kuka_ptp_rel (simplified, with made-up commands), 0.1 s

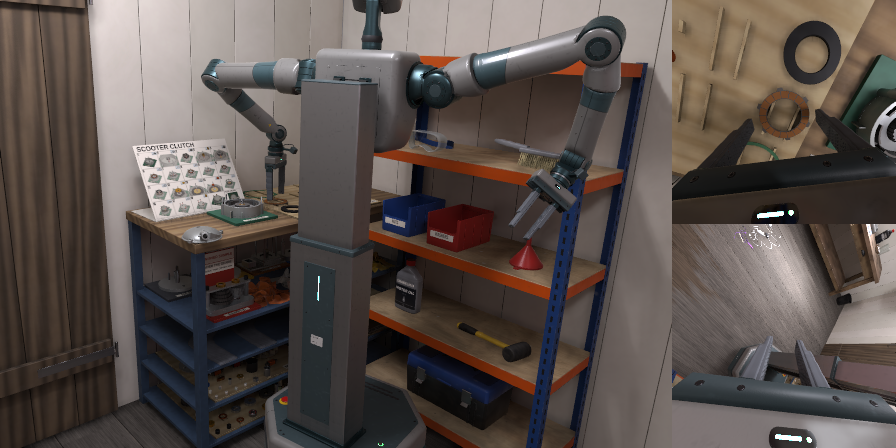R joints 10 112 -76 124 -71 62 -34, 17 -529 1044, -64 30 -71, -31 74 60, 42. L joints 76 95 -120 114 -110 50 -46, 299 584 911, 0 0 -100, -95 -31 0, 115. Torso joints 891. Base. Camera -1505 -943 1470, 80 54 -28, 57 -82 4

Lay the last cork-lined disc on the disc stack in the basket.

R: GRIP(42.6)
L: PTP_REL {A1 -0.57, A2 -0.65, A3 -0.42, A4 -0.52, A5 -0.43, A6 -0.98, A7 0.56}
